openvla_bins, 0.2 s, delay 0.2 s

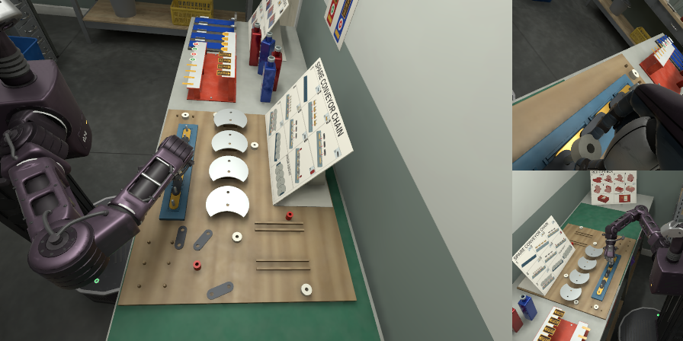R -236 -4 767, -10 61 78, -29 -77 57, 13, tips 13 22 104, 13 56 105, 6 38 54, -8 35 48, -18 35 44. Base. Camera 1527, 11 -61 -78

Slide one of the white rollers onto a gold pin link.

129 128 129 128 128 128 0 128 128 128 128 128 128 128 128 128 128 128 128 128 128 128 128 128 128
